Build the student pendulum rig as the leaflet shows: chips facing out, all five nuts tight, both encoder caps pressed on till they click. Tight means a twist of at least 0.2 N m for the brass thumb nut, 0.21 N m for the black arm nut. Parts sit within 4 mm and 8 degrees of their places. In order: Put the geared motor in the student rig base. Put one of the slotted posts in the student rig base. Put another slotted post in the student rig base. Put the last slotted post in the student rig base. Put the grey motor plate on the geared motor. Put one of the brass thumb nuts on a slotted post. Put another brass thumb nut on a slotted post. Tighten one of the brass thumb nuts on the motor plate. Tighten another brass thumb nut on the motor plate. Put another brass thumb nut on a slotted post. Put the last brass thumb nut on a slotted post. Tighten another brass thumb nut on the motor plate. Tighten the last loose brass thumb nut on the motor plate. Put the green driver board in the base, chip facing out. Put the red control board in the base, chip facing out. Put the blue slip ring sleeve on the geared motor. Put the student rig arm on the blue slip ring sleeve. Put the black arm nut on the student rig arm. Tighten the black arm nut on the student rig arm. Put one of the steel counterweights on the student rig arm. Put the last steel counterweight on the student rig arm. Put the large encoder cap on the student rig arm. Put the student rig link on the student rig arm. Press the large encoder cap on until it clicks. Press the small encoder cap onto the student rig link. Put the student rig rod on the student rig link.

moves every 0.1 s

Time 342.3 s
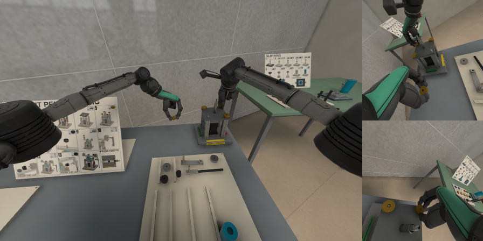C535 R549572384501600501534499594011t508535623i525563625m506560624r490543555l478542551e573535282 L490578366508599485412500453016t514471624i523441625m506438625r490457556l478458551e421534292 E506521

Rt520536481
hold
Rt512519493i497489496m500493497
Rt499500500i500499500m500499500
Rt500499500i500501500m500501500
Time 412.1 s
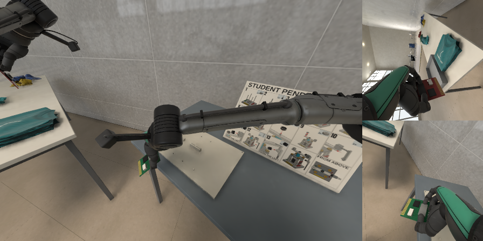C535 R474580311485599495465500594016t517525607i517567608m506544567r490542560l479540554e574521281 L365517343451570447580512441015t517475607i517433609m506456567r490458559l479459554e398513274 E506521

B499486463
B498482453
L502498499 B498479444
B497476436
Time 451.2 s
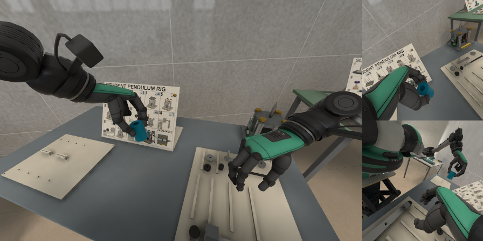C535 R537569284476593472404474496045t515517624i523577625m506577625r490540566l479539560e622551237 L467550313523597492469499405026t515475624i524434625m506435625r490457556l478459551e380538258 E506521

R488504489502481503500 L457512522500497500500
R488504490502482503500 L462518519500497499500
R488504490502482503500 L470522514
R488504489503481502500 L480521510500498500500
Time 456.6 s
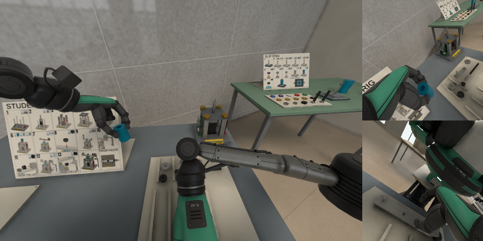C535 R509594258502596473506473404045t515517624i523577625m506577625r490540566l479539560e582558276 L451559320525597493473500404026t515475624i524434625m506435625r490457556l478459551e374536242 E506521

hold
Li497512497m501505499
hold
R500501500t500503500i500498500m500497500
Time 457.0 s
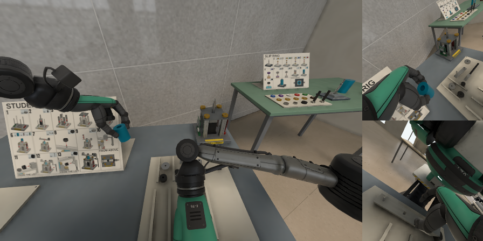C535 R509594258502596473506473404045t515517624i523577625m506577625r490540566l479539560e582558276 L451558320525597493473500404026t515475624i523434626m507434626r490457556l478459551e374536243 E506521

R499511501500501501500t500504500m500498500r500500499
R498521503t501514498i500494499m500494498r500500497l500500498
R499524503500501501500t500501500i500499500m500499500r500500499l499500500
R499521501t501509499i500495500m500494499r500500499l500500499
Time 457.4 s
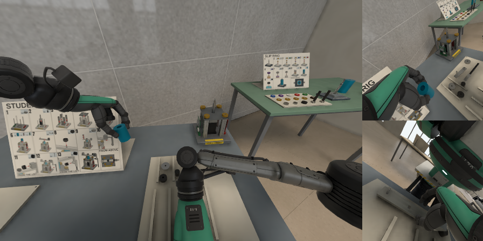C535 R508603259500596473505473404033t515524623i523573625m506573625r490540565l479539559e582562275 L451558320525597493473500404026t515475624i523434626m507434626r490457556l478459551e374536243 E506521

R500513500500500501500t499494501i500501501m500501501r500500502l500500501
Rr500500501
Rt499493501
Rt500499501i500496500m500497500
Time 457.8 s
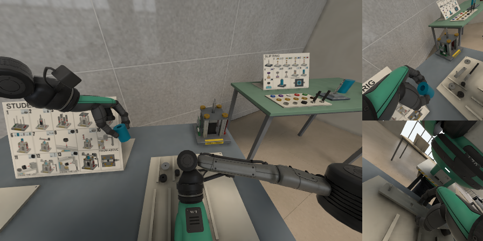C535 R508605259500596473506473404035t515524624i523573626m506573625r490540566l479539559e582563274 L451558320525597493473500404026t515475624i523434626m507434626r490457556l478459551e374536243 E506521

Rt500502501i500494500m500495500
Rt500503501i500494500
Rt500504500i500494500m500495500
Rt500505500i500494500m500495500
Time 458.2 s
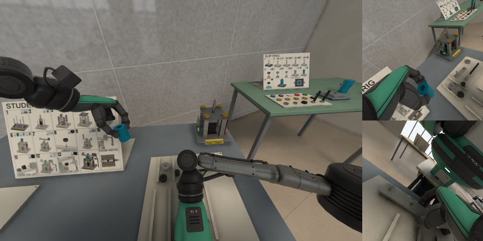C535 R508605259500596473506473404026t515526625i523567626m506567625r490540566l479539559e582563274 L451559320525597493473500404026t515475624i523434626m507434626r490457556l478459551e374536243 E506521

Rt500500499i500499500m500495500
Rt501511497i500494498m500496498r500500499l500500499
Rt502523493i499488496m500491496r500500497l501500497
Rt503533488i498484494m500487494
Rt503531488r500500497l501501497
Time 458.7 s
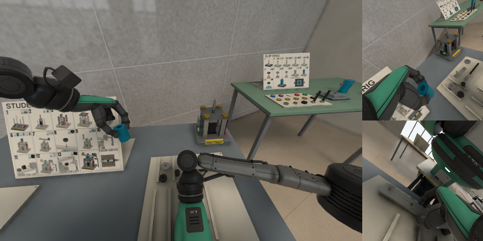C535 R508605259500596473506473404022t515528624i524565626m506565625r490540563l479539557e582563274 L451558320525597493473500404026t515475624i523434626m507434626r490457556l478459551e374536243 E506521

Rt503531488i497484494m499487494r500500497l501500498
Rr500500497l500500498
Rr500500497l500500498
hold
Rr500501497l500501498 Lt501483496i499512497m500506498
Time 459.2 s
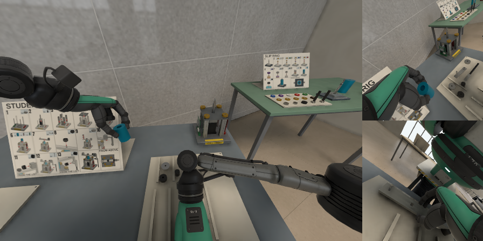C535 R508605259500596473506473404022t515528624i523565625m506565625r490540559l479540554e582563274 L451558320525597493473500404026t515475624i523434626m507434626r490457556l478459551e374536243 E506521

hold
hold
R500493499r499501499l500501499
R500486499502500500500e502491503
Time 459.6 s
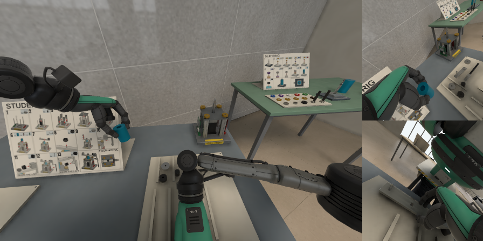C535 R508604259500596473506473404022t515528624i523565625m506565625r490541557l479541552e582563274 L451558320525597493473500404026t514475624i524434626m507434626r490457556l478459551e374536242 E506521

R500481498506500500500e504486504
R501480497510500500500r500502499l500501499e505485503
R501479496512500501500e506484502
R501479496513501501500 Lt504483496
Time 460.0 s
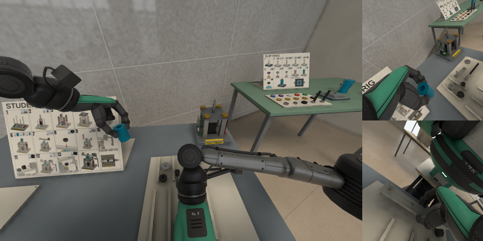C535 R508596259499599486506486401022t515528624i523565625m506565625r490543556l478542551e584557275 L451558320525597493473500404026t514475624i524434626m507434626r490457556l478459551e374536242 E506521

R500481496512501501500
R500484497511500500500
R500491498
R500496499502500500500
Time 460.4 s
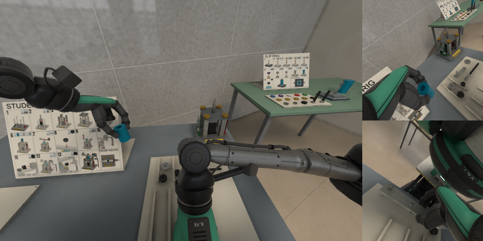C535 R508590258499600501505501400022t515528624i523565625m506565625r490543556l478542551e585552277 L451559320525597493473500404026t515475624i524434626m507434626r490457556l478459551e374536243 E506521

hold
hold
R504498505499504500500 L511497506
R508496511499509500500 L522494513500500501500
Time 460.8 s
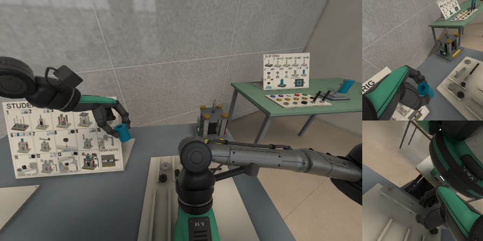C535 R509590259499600500503501400022t515528624i523565625m506565625r490543556l478542551e586552276 L453558321525597493473500404026t515475624i524434626m507434626r490457556l478459551e375537245 E506521

R513494517499513500500 L534492521500499501500
R516493520498516500500 L541491526
R517493522498518500500 L546491527501499501500
R517493522498519499500e523493486 L547490527501499502500
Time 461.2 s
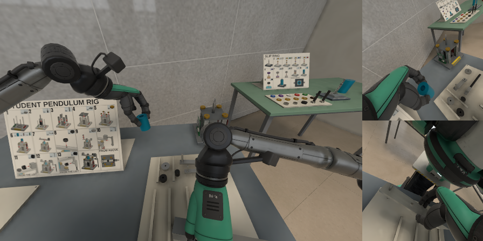C535 R515588267499600498481498402022t515528624i523565625m506565625r490543556l478542551e595551271 L469555331524597493474500403026t515475624i524434626m507434626r490457556l478459551e386542266 E506521

R518493522498519499500e522492486 L547490527501498502500
R518492523499518500500 L547490528e543493539
R517492523499518500500 L547490528501498501500
R517492523499518499500 L547489528
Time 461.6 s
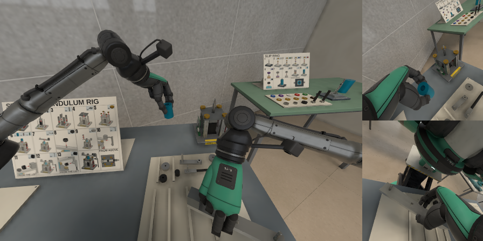C535 R523585277498600496455496411022t515528624i523565625m506565625r490543556l478542551e604548265 L489551344522597494476499403026t515475624i524434626m507434626r490457556l478459551e405540284 E506521

R517493522498519499500 L547490528501499501500
R517492523499519500500 L546490529501499501500
R518493523499519500500 L546490529502498501500
R518493522498518499500 L546490528502498501500
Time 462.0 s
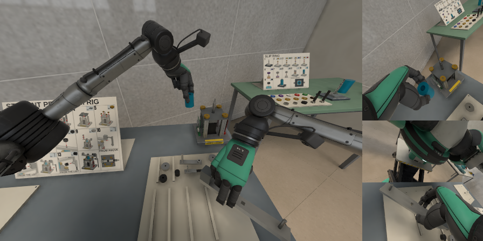C535 R530582287497600494432494427022t515528624i523565625m506565625r490543556l478542551e609547259 L508547356520598494478499402026t515475624i524434626m507434626r490457556l478459551e427535294 E506521

R517492522498518499500 L547489528
R517492523499518499500 L546490528501499501500
R516493521499517500500 L542491526501498501500
R515493519499516500500e507494492 L538493523e558476489
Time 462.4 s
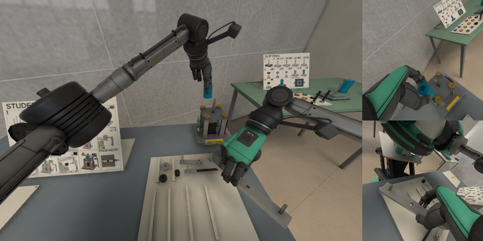C535 R538579296496600492415493447022t515528624i523565625m506565625r490543556l478542551e612546255 L527544367518598495480498402026t516475624i524434626m507435626r490457556l478459551e453527295 E506521

R514493519499516499500e506493493 L530500519502499500500e548480487
R516492520499517499500e506494493 L519509513e531491490
R516493522499518500500 L509513508502499500500e514500496
R517492523499519500500
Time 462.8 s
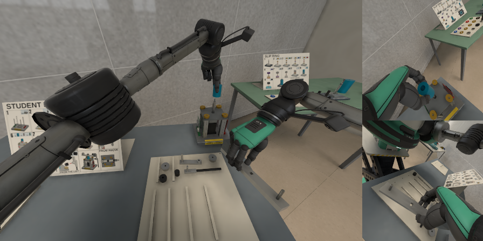C535 R544577305494599491405492470022t515528624i523565625m506565625r490543556l478542551e615543253 L537547373517599496481499402026t516475624i524434626m507435626r490457556l478459551e468522291 E506521

R517492523498519499500
R517492522498518499500
R517493522499518499500 L500499500
R518494523499519499500t502513494i500492498m500493498
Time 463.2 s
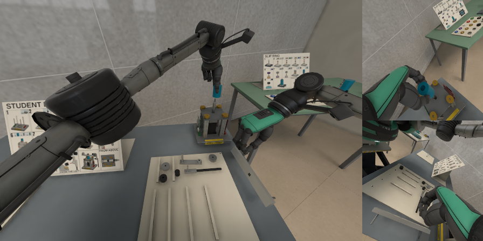C535 R552574315492599490400492497000t516548618i522556622m505555620r490543556l478542551e616542251 L537547374517598497481500402026t516475624i524434626m507435626r490457556l478459551e468522291 E506521

R518494523498519499500i500491498
R517493523498519500500t499488507i502503503m501505505r500497510l501497509
R517493523499518500500t499490506i501501502m501503505e502493497
R517493522499518499500t499494505i500499502m501501504
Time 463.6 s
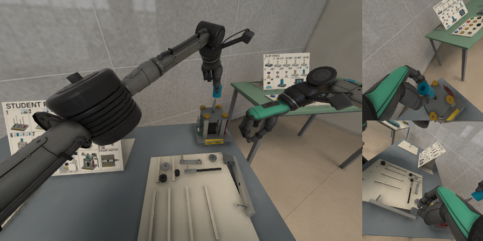C535 R559571325489599489404492525001t516541623i524557625m506557624r490540564l479539558e617540250 L537547374517598497481500402026t516475624i524434626m507435626r490457556l478459551e468522290 E506521

R518493522499519499500t499502501i500496500m500497501
R518493523498519499500t500504500i500494500m500494500
R518493523498519499500t500506498i499496499m499496499
R517493522499518499500t502517493i498491496m499492495r500501498l500500498
